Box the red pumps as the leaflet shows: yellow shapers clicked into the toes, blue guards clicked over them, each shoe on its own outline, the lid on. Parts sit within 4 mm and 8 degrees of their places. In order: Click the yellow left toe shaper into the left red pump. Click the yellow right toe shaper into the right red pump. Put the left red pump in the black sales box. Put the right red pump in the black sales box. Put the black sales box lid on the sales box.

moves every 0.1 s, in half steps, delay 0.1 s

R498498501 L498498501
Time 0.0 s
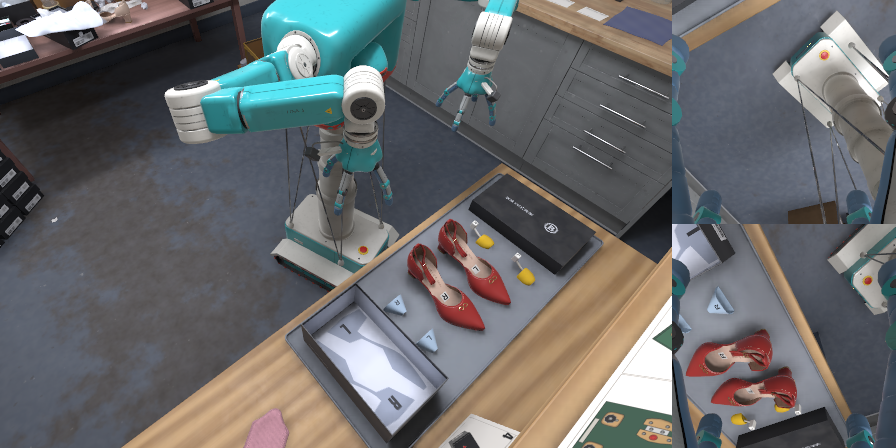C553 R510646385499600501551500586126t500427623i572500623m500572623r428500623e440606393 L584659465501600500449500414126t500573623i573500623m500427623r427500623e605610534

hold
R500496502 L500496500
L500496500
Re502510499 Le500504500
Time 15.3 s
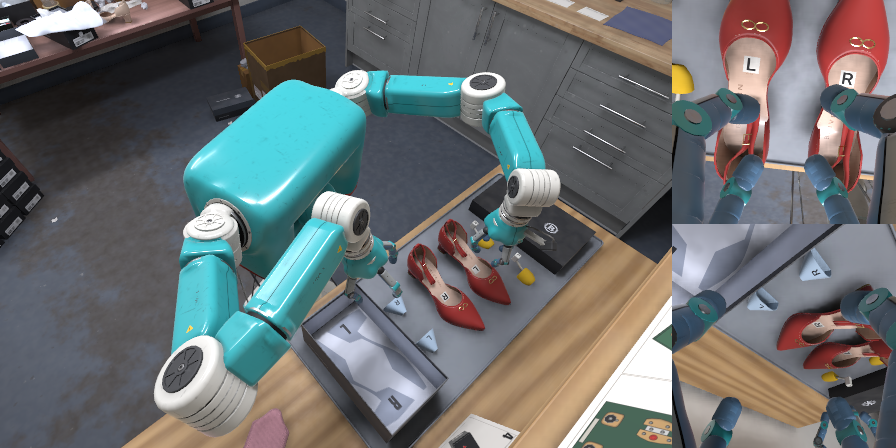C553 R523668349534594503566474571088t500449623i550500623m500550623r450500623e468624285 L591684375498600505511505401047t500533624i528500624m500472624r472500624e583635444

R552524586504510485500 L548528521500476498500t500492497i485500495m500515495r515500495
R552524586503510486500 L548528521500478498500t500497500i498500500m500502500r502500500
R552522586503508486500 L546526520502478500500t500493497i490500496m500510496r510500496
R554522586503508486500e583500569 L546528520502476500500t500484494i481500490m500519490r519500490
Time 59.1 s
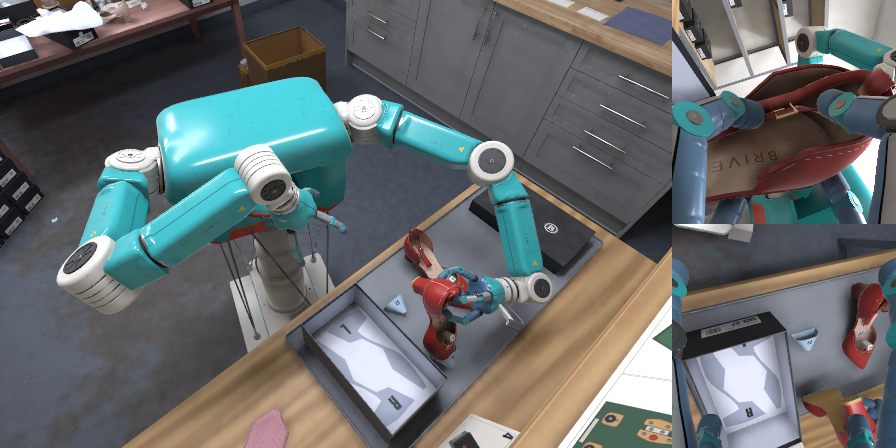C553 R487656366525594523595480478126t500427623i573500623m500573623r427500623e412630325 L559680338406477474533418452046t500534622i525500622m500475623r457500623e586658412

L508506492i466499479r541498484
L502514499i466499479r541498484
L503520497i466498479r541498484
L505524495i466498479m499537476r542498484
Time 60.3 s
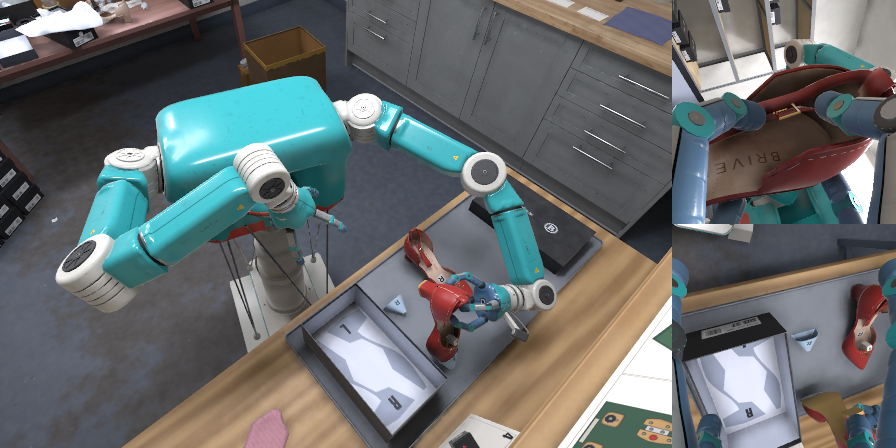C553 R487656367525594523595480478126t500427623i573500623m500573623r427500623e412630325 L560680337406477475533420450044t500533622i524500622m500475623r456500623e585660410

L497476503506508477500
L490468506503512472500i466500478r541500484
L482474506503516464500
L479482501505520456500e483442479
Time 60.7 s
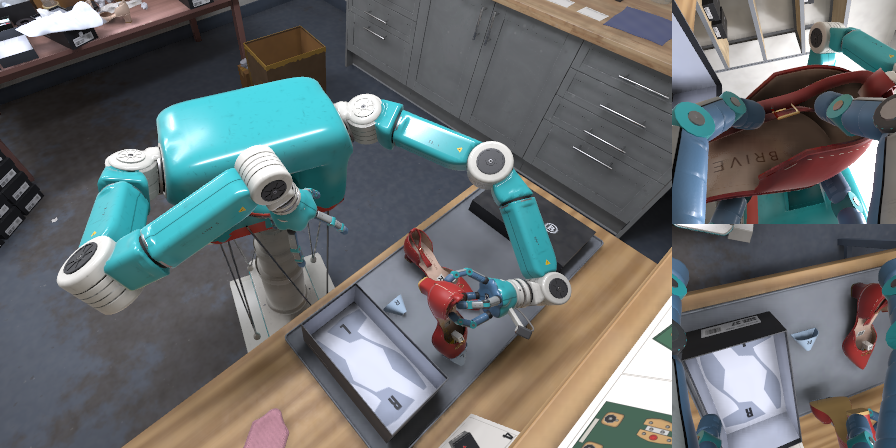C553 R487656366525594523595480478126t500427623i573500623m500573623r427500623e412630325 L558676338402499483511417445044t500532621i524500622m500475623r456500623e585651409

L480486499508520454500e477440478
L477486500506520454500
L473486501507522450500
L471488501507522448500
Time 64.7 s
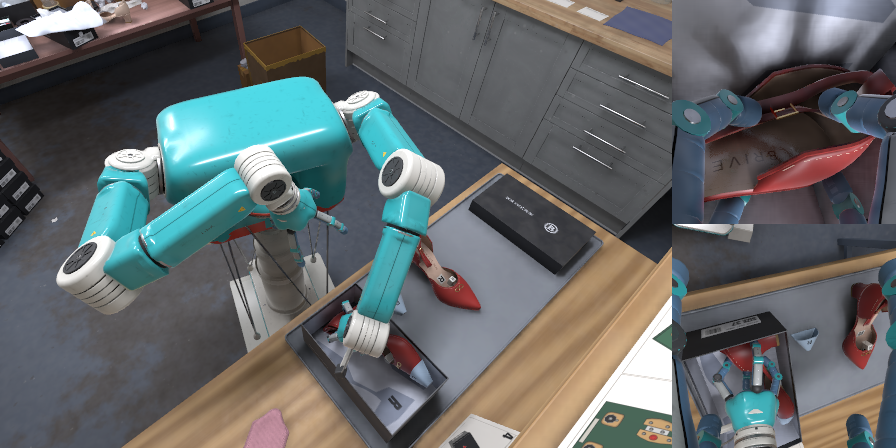C553 R487656366525594523595480478126t500427623i573500623m500573623r427500623e412630325 L511715338493592540407508465052t500537622i527500622m500471624r454500623e535630376

L500494502500500502500t500510501i519500500m500482499r492500500
L500492500499498504500t500507501i517500501r495500500
L500488500497498505500m500487500r499500500
L500486500497498505500r504500500
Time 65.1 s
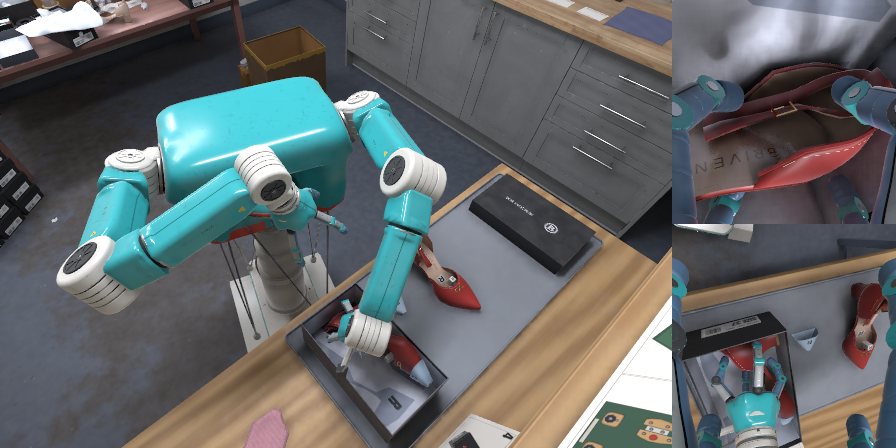C553 R487656366525594523595480478126t500427623i573500623m500573623r427500623e412630325 L511714338491592539407506464075t500545623i543500623m500456623r448500623e536629377

L500482498498496508500r506500500
L501474494r506500500
L503464488
L504450483
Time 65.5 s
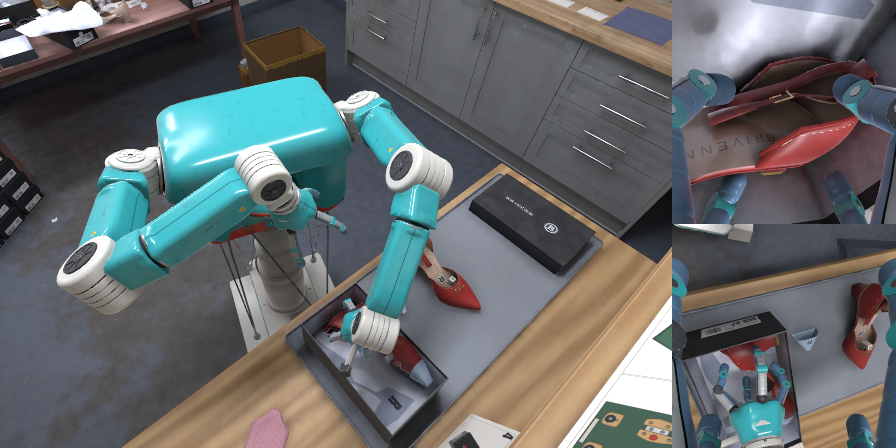C553 R487656366525594523595480478126t500427623i573500623m500573623r427500623e412630325 L512709336487592537407502463077t500545623i545500623m500455623r454500623e538628378

L508438477
L512432478498500501500
L518436488495500505500t500504500i504500500m500495500r496500500
L537446516486502515500t500506500i506500500m500494500r495500500
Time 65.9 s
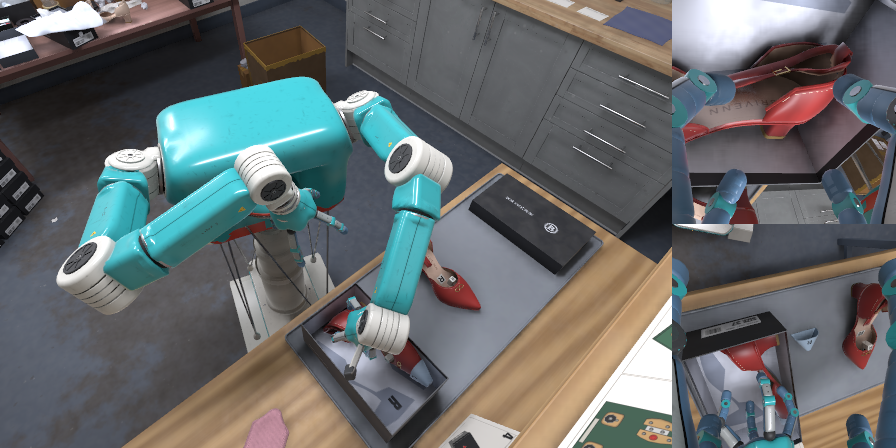C553 R487656366525594523595480478126t500427623i573500623m500573623r427500623e412630325 L515696332485592536407500463078t500546623i545500623m500455623r454500623e538624379

L558456546475502527500t500505500r495500500
L570464565469502533500e629444601
L570468574466504537500e627464615
L569478576466504537500e622490626
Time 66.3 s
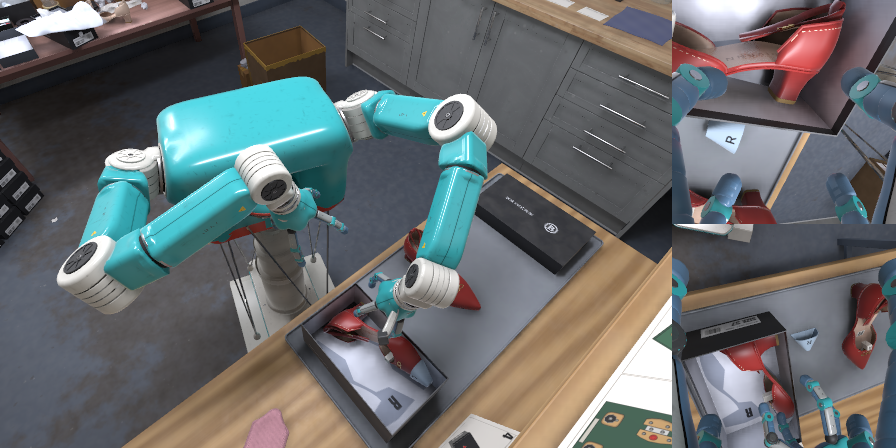C553 R487656366525594523595480478126t500427623i573500623m500573623r427500623e412630325 L528688343465592515410471468087t500550623i550500623m500450623r450500623e564612400

L571490578468502535500e611514630
L572504581469502533500
L570510580469504533500
L570514580469504533500
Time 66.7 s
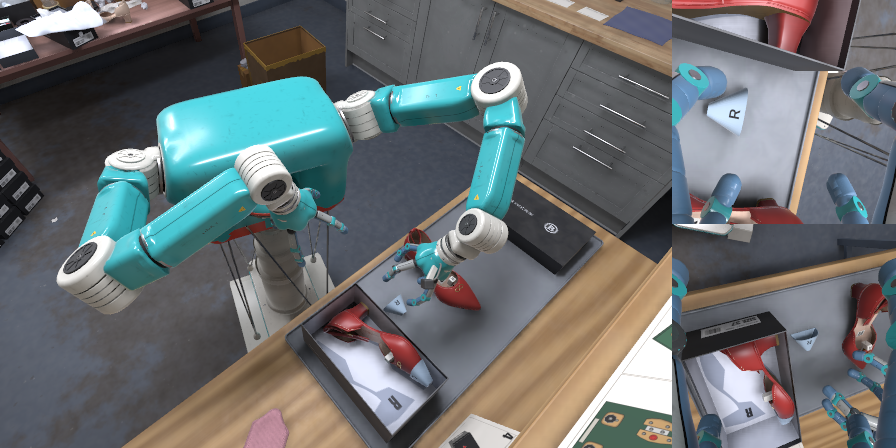C553 R487656366525594523595480478126t500427623i573500623m500573623r427500623e412630325 L543689360442581495421442482088t500550623i551500623m500450623r450500623e585619430

L568514580469502533500
L568514580469502533500
L570516580469504533500
L568516580469504533500
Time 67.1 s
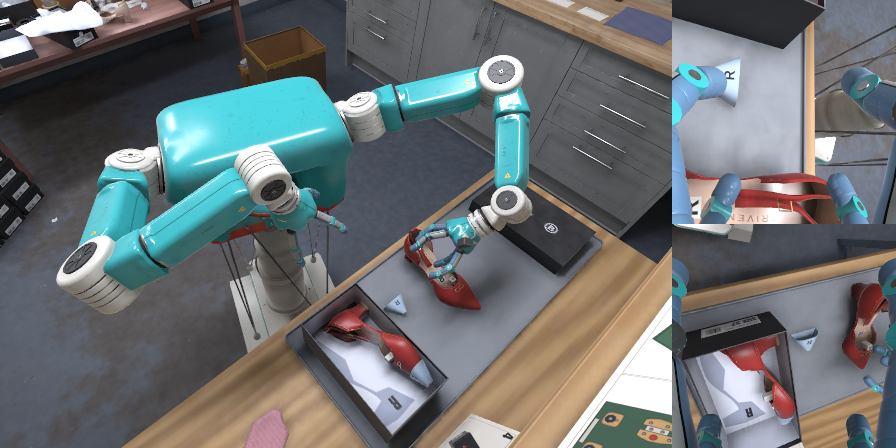C553 R487656366525594523595480478126t500427623i573500623m500573623r427500623e412630325 L557692377424561478437422500088t500550623i551500623m500450623r450500623e592630455

L569516578469504533500
L565518575471504532500e501518529
L557522568472504530500
L535534548478504523500
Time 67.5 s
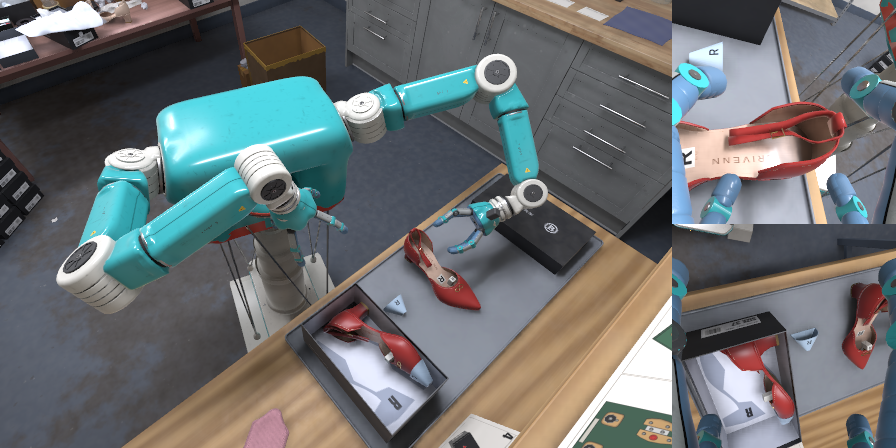C553 R487656366525594523595480478126t500427623i573500623m500573623r427500623e412630325 L571696393412535469458412520088t500550623i551500623m500450623r450500623e593635463

L515548531486502515500
L495558511
L481560501
L484540498500502500500
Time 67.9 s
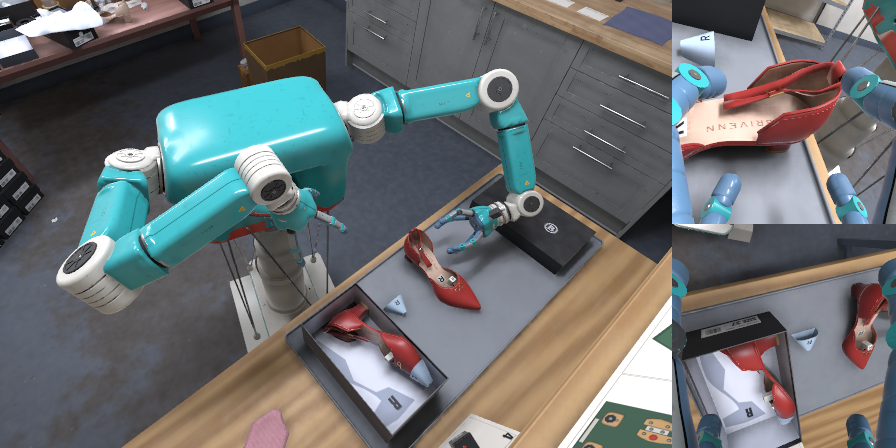C553 R487656366525594523595480478126t500427623i573500623m500573623r427500623e412630325 L571708397409527468464410526088t500550623i551500623m500450623r450500623e595641458

hold
hold
hold
L481502495
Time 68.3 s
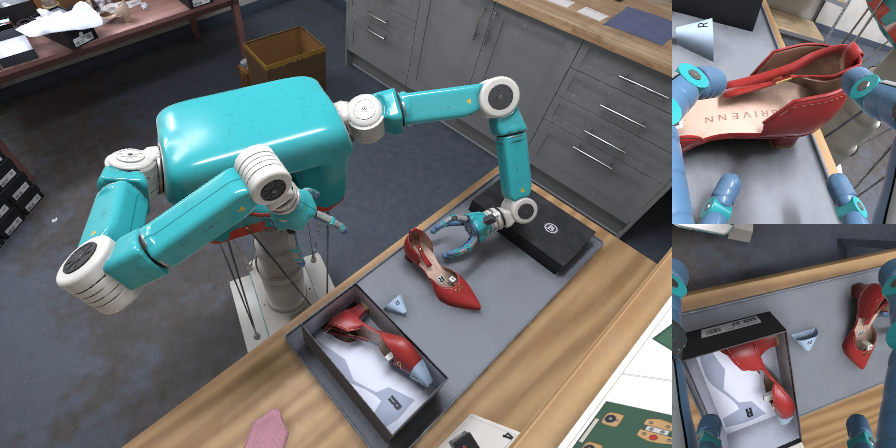C553 R487656366525594523595480478126t500427623i573500623m500573623r427500623e412630325 L570710397409527469464410526088t500550623i551500623m500450623r450500623e595642457

L464508489
L460508488
L463508491
L465506491
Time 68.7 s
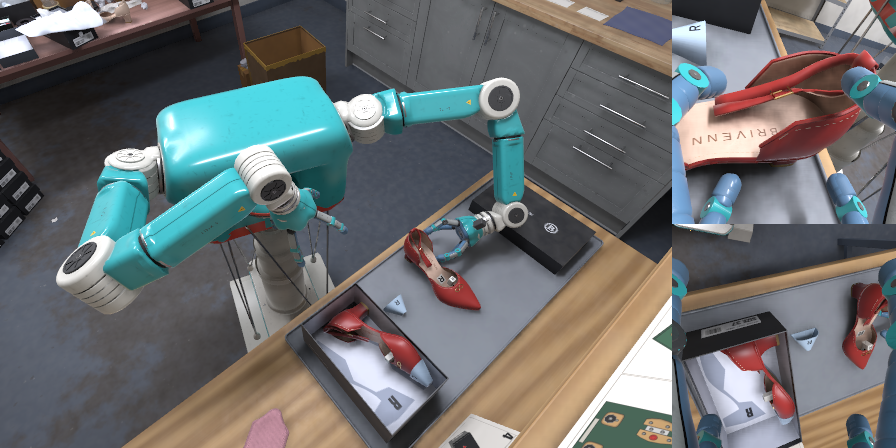C553 R487656366525594523595480478126t500427623i573500623m500573623r427500623e412630325 L563712394409527469464410526088t500550623i551500623m500450623r450500623e595643456

L470506490
L483502496
hold
L500498502
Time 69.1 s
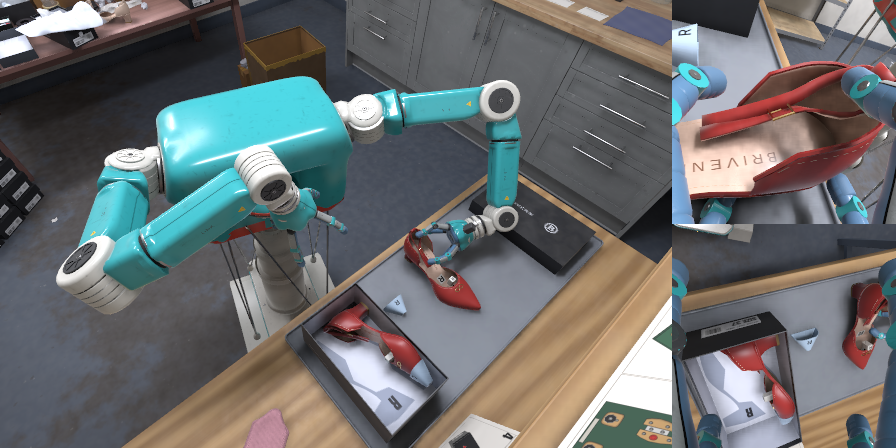C553 R487656366525594523595480478126t500427623i573500623m500573623r427500623e412630325 L559713393409527469464410526088t500551623i551500623m500450623r450500623e595643455

Lt500494500i496500500m500504500r504500500
Lm500505500
Lt500494500i495500500m500505500r505500500
Li495500500m500505500r505500500
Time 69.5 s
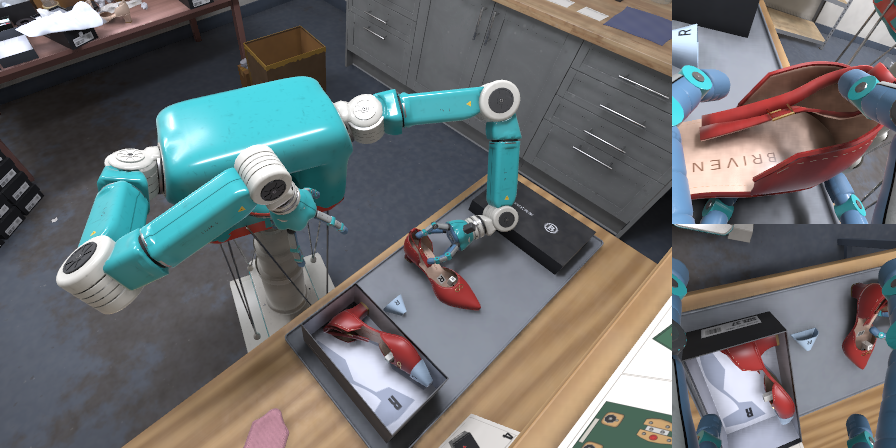C553 R487656366525594523595480478126t500427623i573500623m500573623r427500623e412630325 L558713393409527469464410526082t500548623i547500623m500453623r452500623e595643455

Li495500500m500505500r500500499
Li495500500m500505500
Lt500495500i495500500m500505500r499500500
Li495500500m500505500
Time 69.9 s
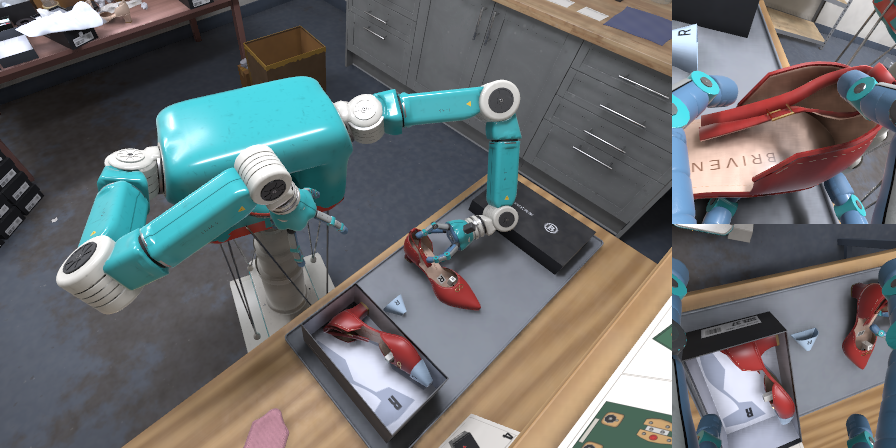C553 R487656366525594523595480478126t500427623i573500623m500573623r427500623e412630325 L558713393409527469465410526076t500548623i542500623m500458623r452500623e595643455

Lt500495500i495500500m500505500
Lt500495500i495500500m500505500
Li495500500m500505500
Lt500499500i495500500m500505500
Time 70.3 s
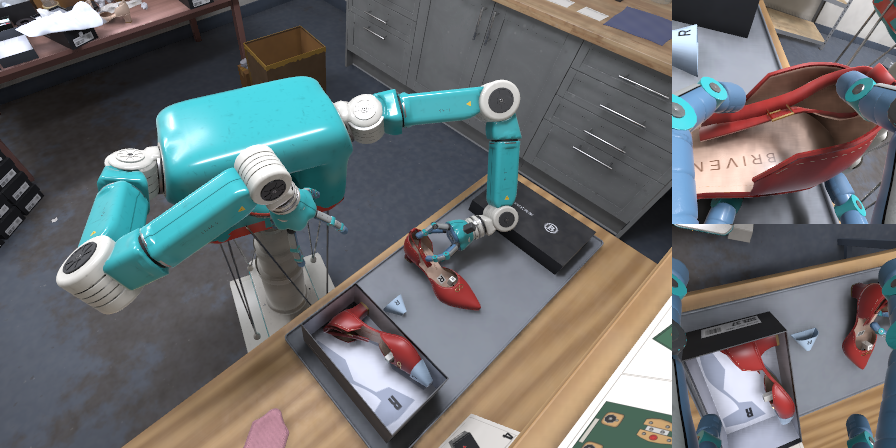C553 R487656366525594523595480478126t500427623i573500623m500573623r427500623e412630325 L558713393409527469465410526070t500547623i537500623m500464623r452500623e595643455

Li494500500m500505500
Li494500500m500505500
Lt500499500i494500500m500505500
Lt500499500i494500500m500505500
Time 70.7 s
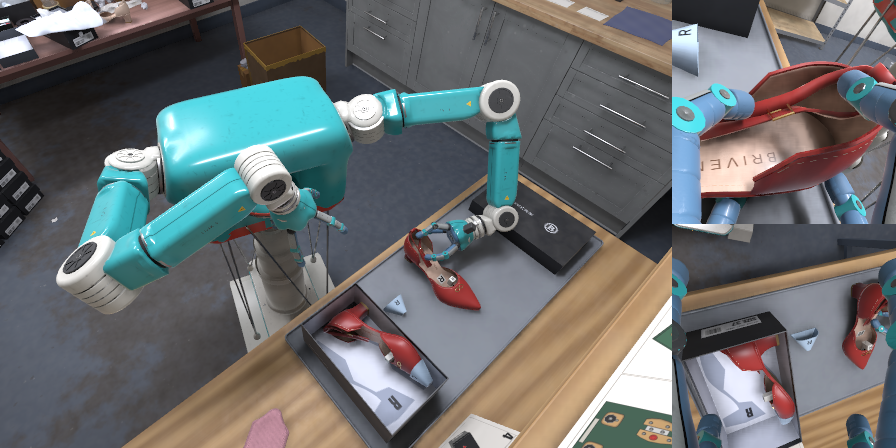C553 R487656366525594523595480478126t500427623i573500623m500573623r427500623e412630325 L559713393409527469464410526066t500548623i530500623m500469623r452500623e595643455

Li494500500m500505500
Lt500499500i494500500m500505500
Li497500499m500502499r502500500
Lt500487499i483500493m500516494r518500498
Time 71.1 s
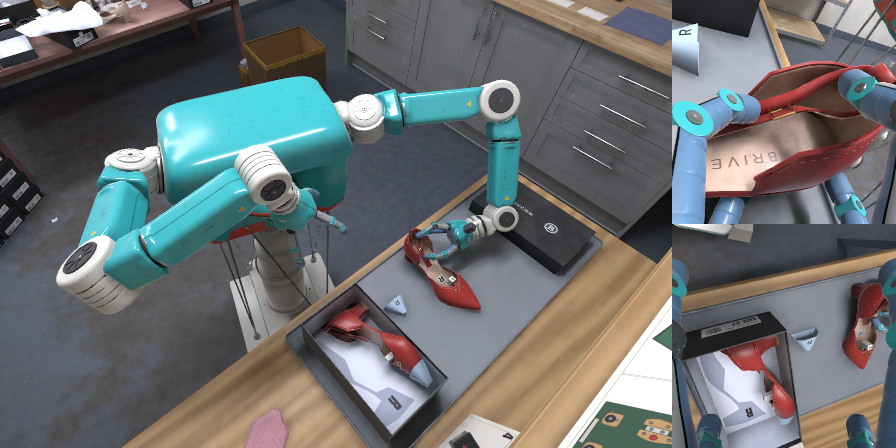C553 R487656366525594523595480478126t500427623i573500623m500573623r427500623e412630325 L559713393409527469464410526063t500549623i528500624m500472624r452500623e595643455

Lt500475495i469500483m500530484r534500491
Lt500468491i461500474m500538476r543500484
Li463500476r542500485
Lt500476493m500536477
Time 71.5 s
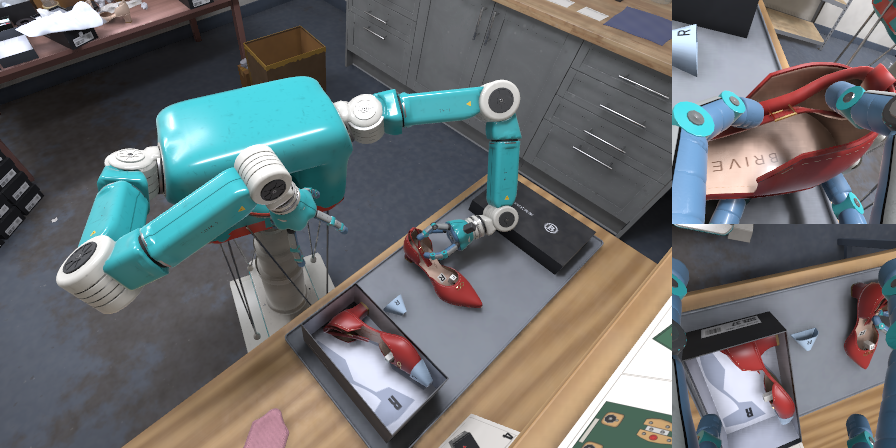C553 R487656366525594523595480478126t500427623i573500623m500573623r427500623e412630325 L558713393409527469465410526051t500539622i525500622m500474623r456500622e595643455

hold
hold
L489476501503500503500
L476454504509500506500
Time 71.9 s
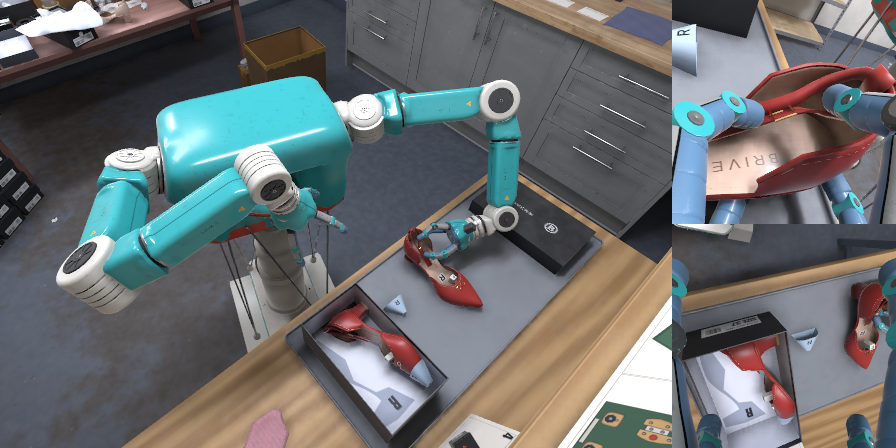C553 R487656366525594523595480478126t500427623i573500623m500573623r427500623e412630325 L558712393408526469466409524048t500535622i524500622m500474623r456500622e595643456

L453450513508502508500
L434460522508502508500
L423468528508502508500
L413474531510502509500
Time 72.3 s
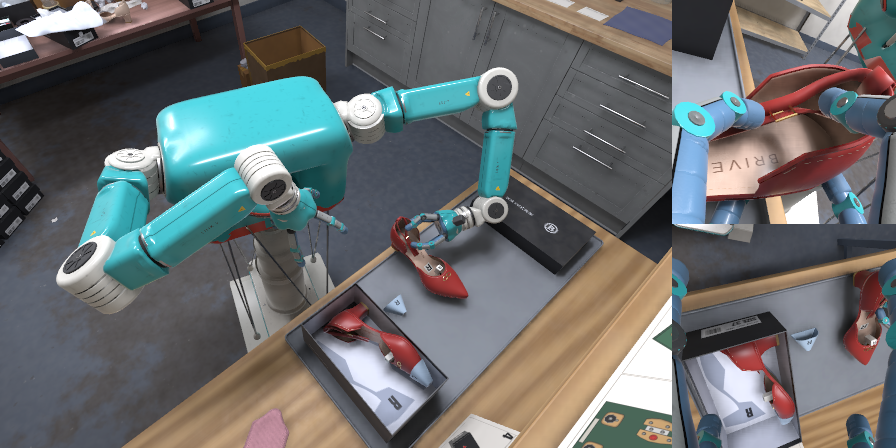C553 R487656366525594523595480478126t500427623i573500623m500573623r427500623e412630325 L544703397407522472472406518048t500535622i524500622m500474623r456500622e594639462

L409476534510502509500
L409476534510502511500
L412478531510502511500
L415480526508502508500
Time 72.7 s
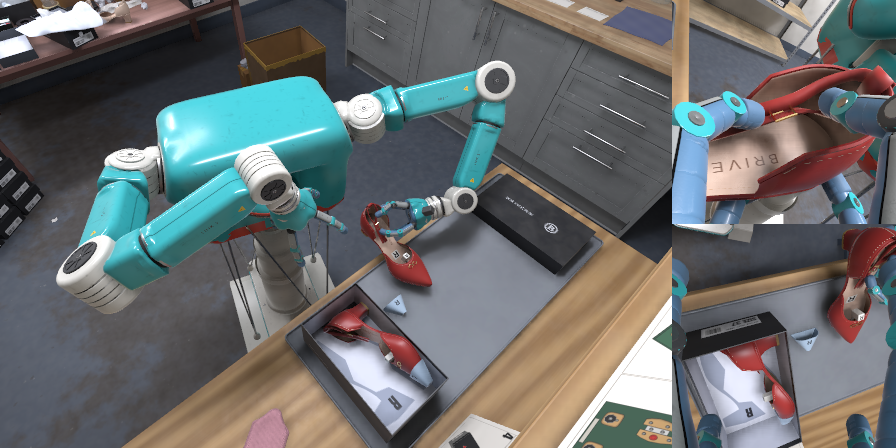C553 R487656366525594523595480478126t500427623i573500623m500573623r427500623e412630325 L525699403405517475480403510048t500535622i524500622m500474623r456500622e593638465

L423486509507502506500e505508472
L435496487e509512449
L444504467e510520430
L455508459500500500500
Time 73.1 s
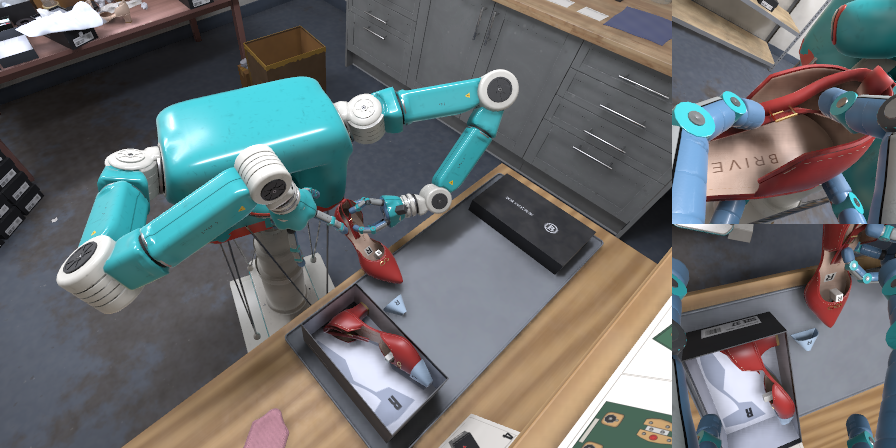C553 R487656366525594523595480478126t500427623i573500623m500573623r427500623e412630325 L510698401404515476483402507048t500535622i524500622m500474623r456500622e595641455

L474504473
L492500492500500500500
L500496502
hold
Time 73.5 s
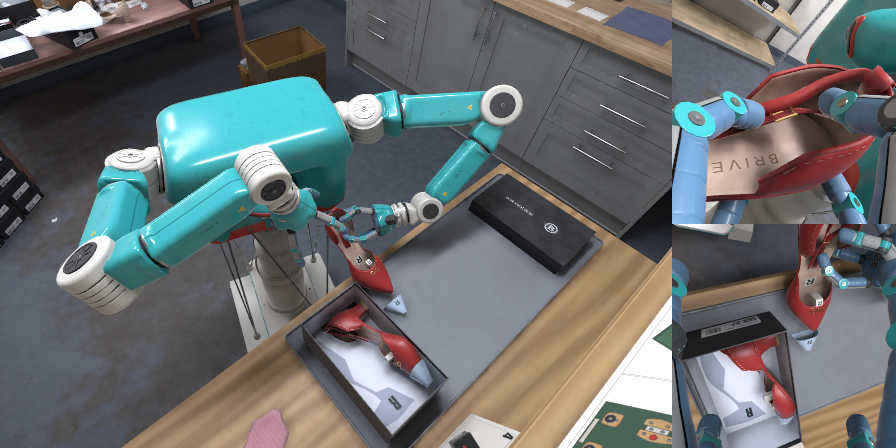C553 R487656366525594523595480478126t500427623i573500623m500573623r427500623e412630325 L506699397404515477483402507048t500535622i524500622m500474623r456500622e595644449

L500498500
L506508493499504504500
L514518485498506508500
L517520482495504503500
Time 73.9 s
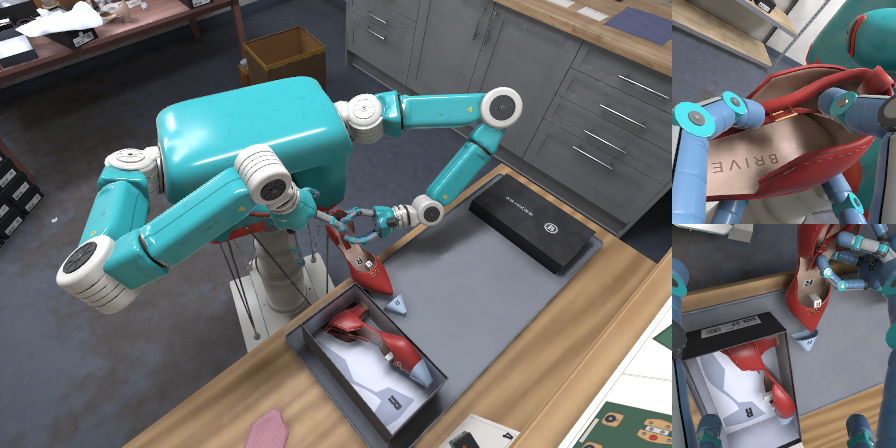C553 R487656366525594523595480478126t500427623i573500623m500573623r427500623e412630325 L508701396403512479486401508048t500535622i524500622m500474623r456500622e596646446

L515518481492502498500
L515516481491502494500
L517516482492500492500
L518516480492500492500
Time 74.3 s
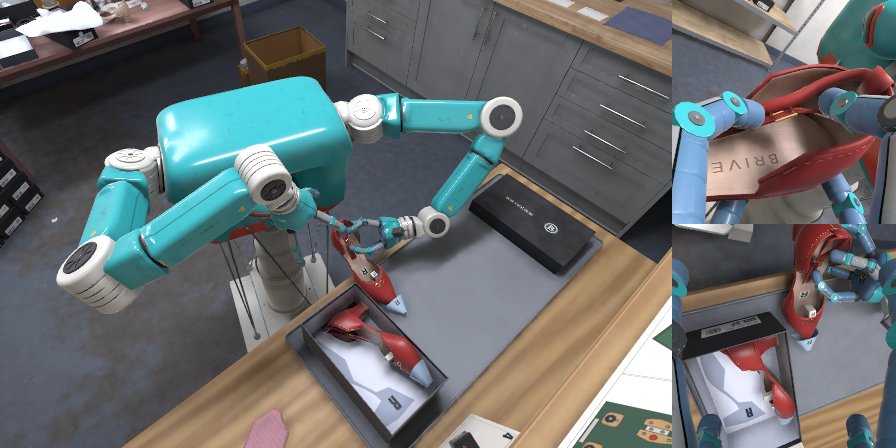C553 R487656366525594523595480478126t500427623i573500623m500573623r427500623e412630325 L512706391403514479483402513048t500535622i524500622m500474623r456500622e596648443

L518514480491500494500
L518510478491500494500
L518508480493500494500e498496485
L511504488e497500487
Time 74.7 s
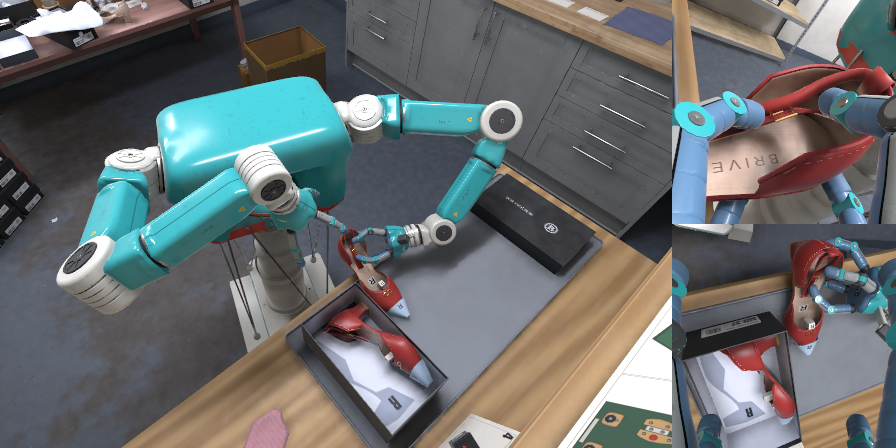C553 R487656366525594523595480478126t500427623i573500623m500573623r427500623e412630325 L516709386404517479478404519048t500535622i524500622m500474623r456500622e595648441

hold
L500496502
hold
L500494498502500500500
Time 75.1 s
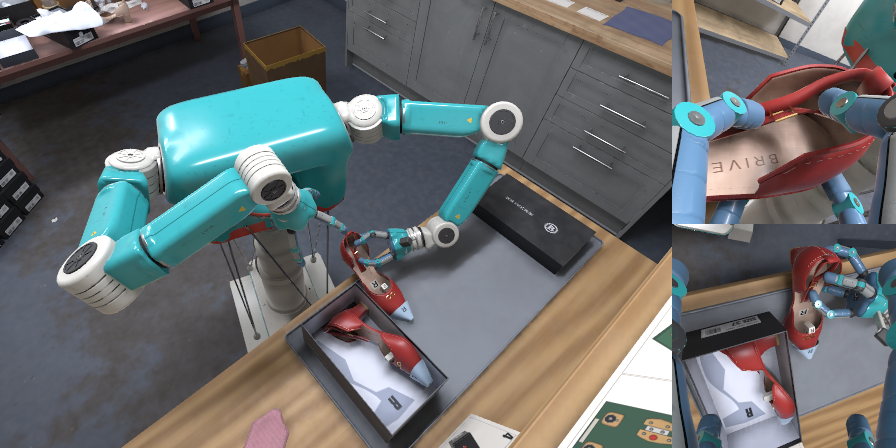C553 R487656366525594523595480478126t500427623i573500623m500573623r427500623e412630325 L516709386404518479478404519048t500535622i524500622m500474623r456500622e595648440

L508476492510500509500
L515458483520500518500
L519450476524500521500
L521448474525500523500
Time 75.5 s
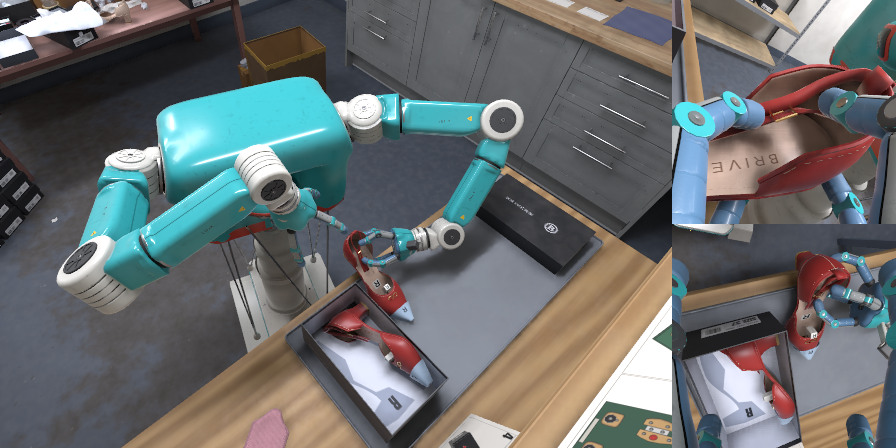C553 R487656366525594523595480478126t500427623i573500623m500573623r427500623e412630325 L519702382402510480489401506048t500535622i524500622m500474623r456500622e595646439

L523450475525500523500
L523452473526500521500e496488484
L524456469526500521500e496492483
L527458468526500521500e496496483
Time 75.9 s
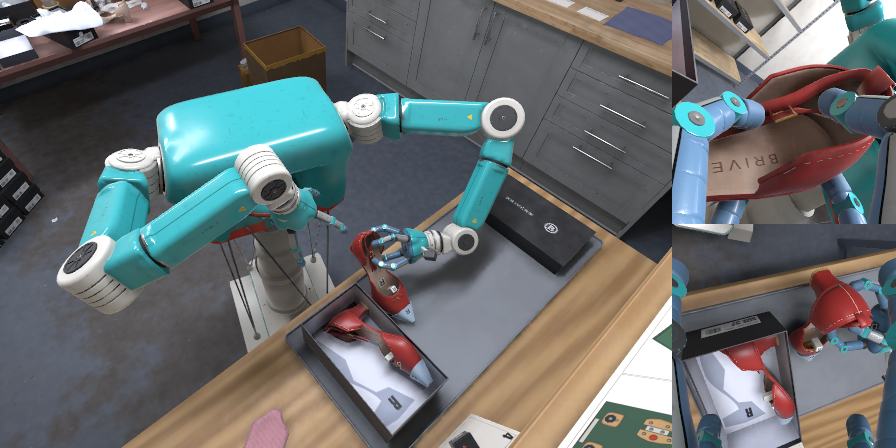C553 R487656366525594523595480478126t500427623i573500623m500573623r427500623e412630325 L525692376402497481506401486047t500535622i524500622m500474623r456500622e594644437

L529462466525500523500e496496483
L530464464525498523500
L532468463526498521500
L535472461526500521500
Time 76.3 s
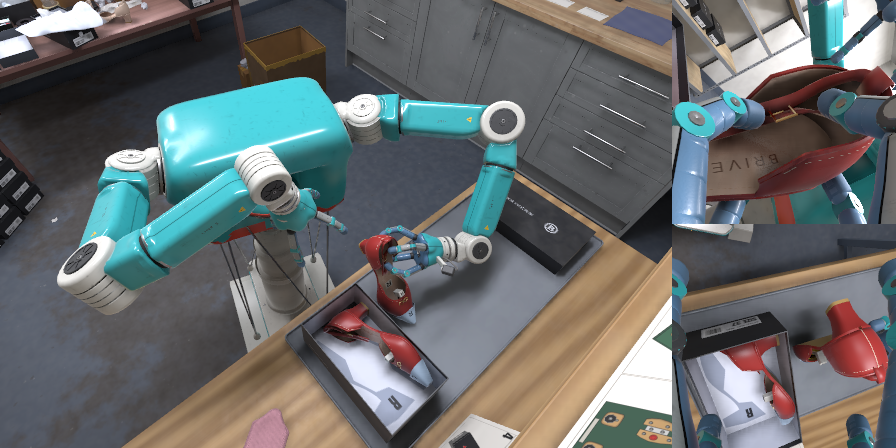C553 R487656366525594523595480478126t500427623i573500623m500573623r427500623e412630325 L532684368404484479522408468047t500535622i524500622m500474622r456500622e594644433

L533474461525500523500
L532478463524500521500
L521490476515500512500
L509504490
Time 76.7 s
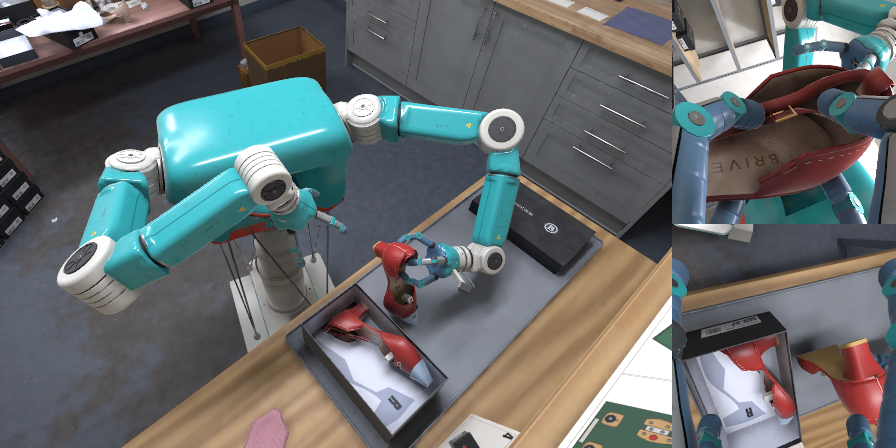C553 R487656366525594523595480478126t500427623i573500623m500573623r427500623e412630325 L538680360406474476534418454047t500535622i524500622m500474622r456500622e593646428

L503512497
L502518499
L505522497e497508489
L507526496
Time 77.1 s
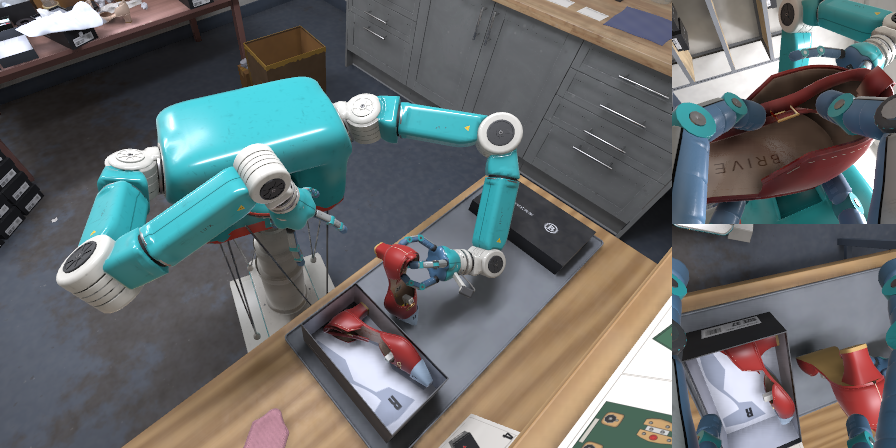C553 R487656367525594523595480478126t500427623i573500623m500573623r427500623e412630325 L538680360407473477535418454045t500533622i523500622m500475622r455500623e592647427

hold
Lt500484494
hold
hold
